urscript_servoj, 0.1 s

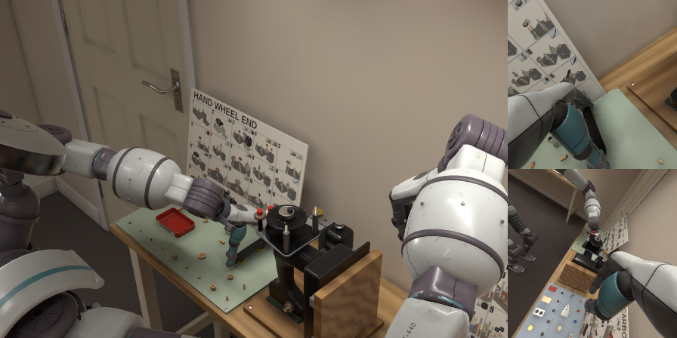R joints 126 65 -79 89 116 -94 -55, 686 -416 1168, -2 -17 -99, 10 98 -17, 4, tips 22 40 153, 24 76 155, 8 54 93. L joints 95 46 -86 112 33 -71 75, 725 119 798, 1 0 -100, -100 0 -1, 113, tips 21 10 153, 34 -123 155, 9 -125 155. Torso joints 423. Base. Camera -111 -908 1948, 53 63 -56, 75 -67 -4
servoj([2.2066, 1.1411, -1.3742, 1.5451, 2.0332, -1.6378, -0.9650]) # right
rq_move(246) # right
set_thumb([0.022, 0.040, 0.153]) # right
set_index([0.024, 0.076, 0.155]) # right
set_middle([0.008, 0.054, 0.093]) # right
servoj([1.6494, 0.8012, -1.5086, 1.9557, 0.5794, -1.2340, 1.3080]) # left
rq_move(12) # left
set_thumb([0.021, 0.010, 0.153]) # left
set_index([0.034, -0.123, 0.155]) # left
set_middle([0.009, -0.125, 0.155]) # left
set_torso([0.423])
set_base([0.000, 0.000, 0.0000])

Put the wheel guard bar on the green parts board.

set_index([0.023, 0.075, 0.155]) # right
servoj([1.6479, 0.8008, -1.5088, 1.9549, 0.5776, -1.2330, 1.3086]) # left
rq_move(44) # left
set_thumb([0.021, 0.000, 0.155]) # left
set_index([0.033, -0.118, 0.156]) # left
set_middle([0.009, -0.121, 0.155]) # left
set_base([0.000, 0.000, -0.0001])
